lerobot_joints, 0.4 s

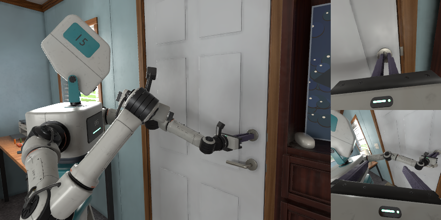R joints 55 59 -13 101 -35 84 -16, 375 -183 1300, -7 98 -16, 92 0 -40, 128. L joints 90 -3 -125 36 -159 68 112, 824 196 1100, 85 53 1, 53 -85 0, 14. Torso joints 379. Camera 463 -980 1410, -3 99 -15, 100 3 -3
{"right_j1.pos": 55.4, "right_j2.pos": 58.9, "right_j3.pos": -13.4, "right_j4.pos": 101.0, "right_j5.pos": -34.6, "right_j6.pos": 83.6, "right_j7.pos": -16.4, "right_grip.pos": 100, "left_j1.pos": 90.0, "left_j2.pos": -3.3, "left_j3.pos": -125.2, "left_j4.pos": 36.3, "left_j5.pos": -159.5, "left_j6.pos": 67.7, "left_j7.pos": 111.9, "left_grip.pos": 11, "t1.pos": 379.5}

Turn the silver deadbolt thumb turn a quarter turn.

{"right_j1.pos": 55.4, "right_j2.pos": 59.0, "right_j3.pos": -13.3, "right_j4.pos": 101.0, "right_j5.pos": -34.6, "right_j6.pos": 83.6, "right_j7.pos": -16.4, "right_grip.pos": 100, "left_j1.pos": 90.6, "left_j2.pos": -2.0, "left_j3.pos": -124.9, "left_j4.pos": 38.5, "left_j5.pos": -159.8, "left_j6.pos": 67.3, "left_j7.pos": 113.2, "left_grip.pos": 20, "t1.pos": 379.4}
